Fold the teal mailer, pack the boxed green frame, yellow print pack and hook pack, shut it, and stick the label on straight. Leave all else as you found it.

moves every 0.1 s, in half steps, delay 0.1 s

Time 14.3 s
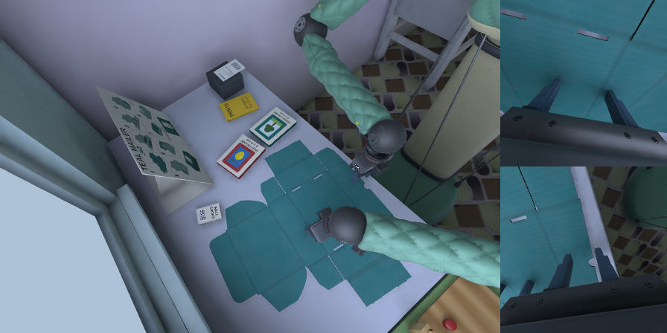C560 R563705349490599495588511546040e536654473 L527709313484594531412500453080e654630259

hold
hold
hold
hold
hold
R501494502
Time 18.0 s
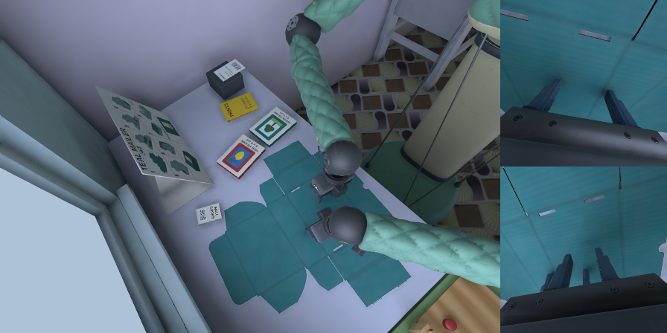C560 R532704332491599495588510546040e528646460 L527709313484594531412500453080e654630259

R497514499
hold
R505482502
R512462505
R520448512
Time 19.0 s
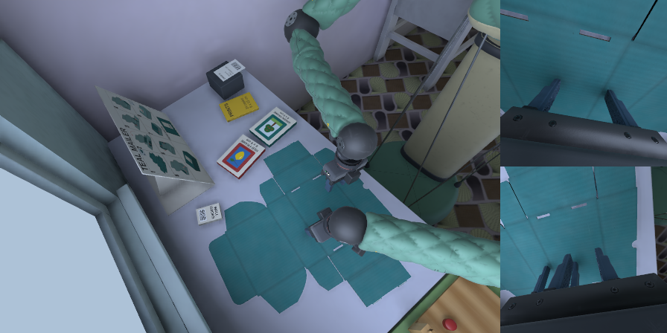C560 R543688340492600495588510546040e527644469 L527709313484594531412500453080e654630259

R547494598506500490500
R546498600506500490500
R540506601505500493500
R533520598503500494500
R520548574
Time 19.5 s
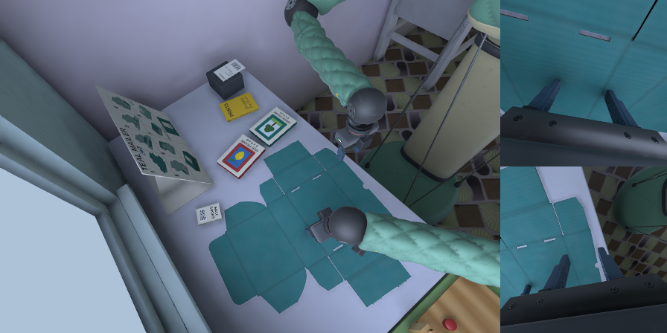C560 R555688367499600499588501547050e530642492 L527709313484594530412500453080e654630259

R510566547
R505548525
hold
hold
R502498499
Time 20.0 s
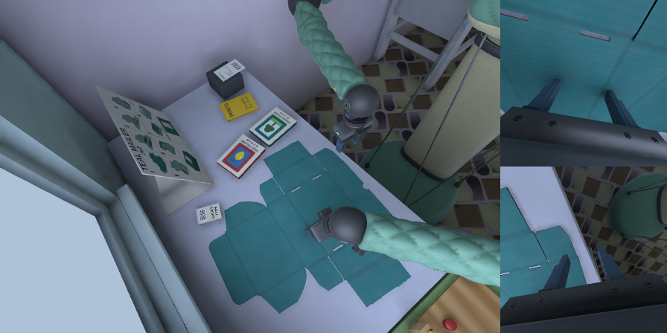C560 R556699376500600500588500547050e533642499 L527709313484594530412500453080e654630259

hold
hold
R502500499
hold
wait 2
R505502477499500503520
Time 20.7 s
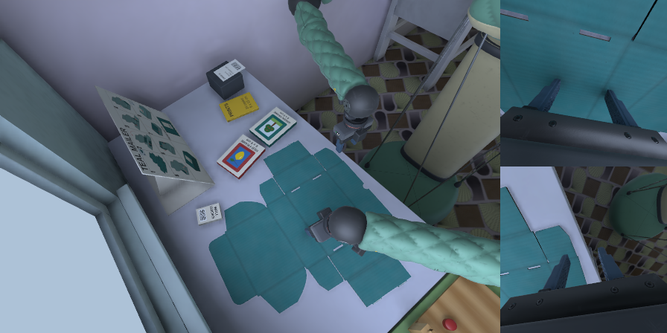C560 R556699376500600500588500547050e533642499 L527709313484594530412500453080e654630259

R507506450497498504500
R509512424498498505500
R509514408497500506500
R511516400497500506500
R510518410497498506500
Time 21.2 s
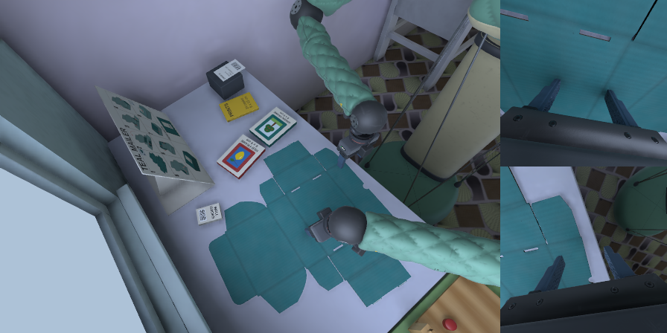C560 R558702358496600498588504547070e534651479 L527709313484594530412500453080e654630259

R507526442
R503536473
R498528492
R495514498
R488504495e492494490
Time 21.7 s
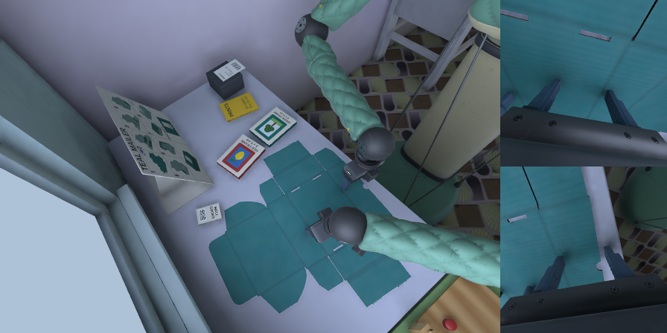C560 R559710347494600497588507548070e537654471 L527709313484594531412500453080e654630259

R484502491
R486502492
hold
hold
R494496497
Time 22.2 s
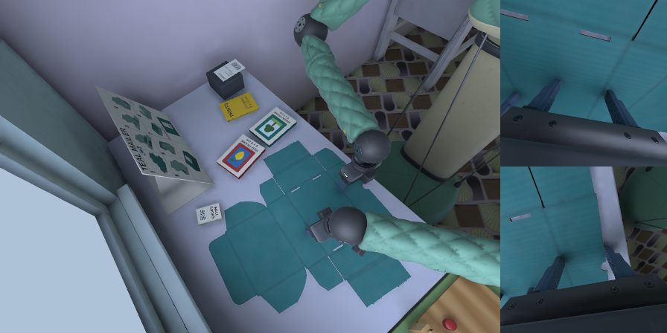C560 R557710346496600498587505548072e535653470 L527709313484594531412500453080e654630259

R491492496
R491486496
R490480494 L509530509
R488476495
R487472493
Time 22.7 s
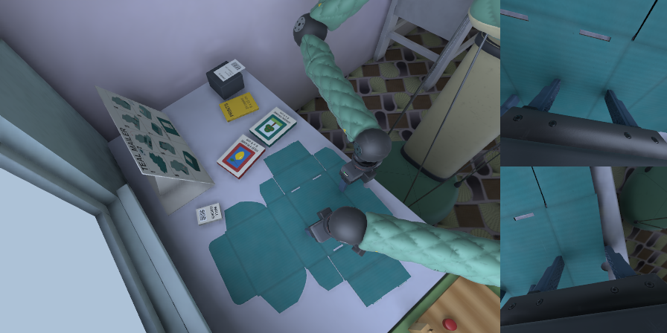C560 R557707345496600498587505548072e535652470 L527709313484594531412500453080e654630259

R484466491
R478462489
R471460484
R468462483
R474476487
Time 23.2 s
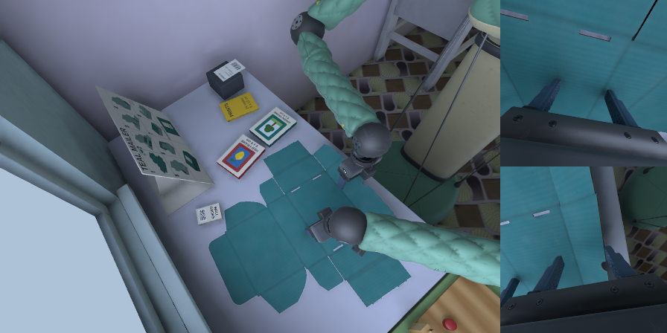C560 R552697343496600498587504548072e531649468 L527709313484594531412500453080e653630259

hold
hold
hold
R474490487
R455480477
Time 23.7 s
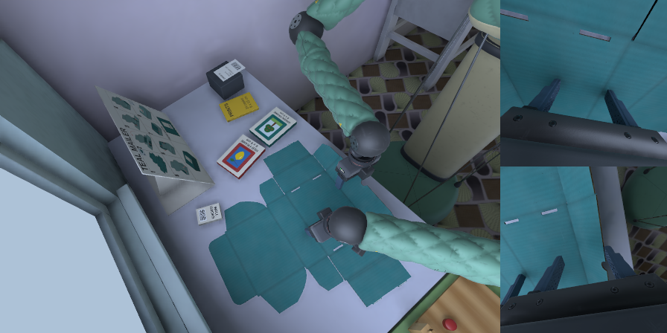C560 R551695342496600498587504549072e530648466 L527709313484594531412500453080e653630259

R445484471
R444496469495502507500
R441508468493502513500
R444522469493500516500
R452536474489500517500
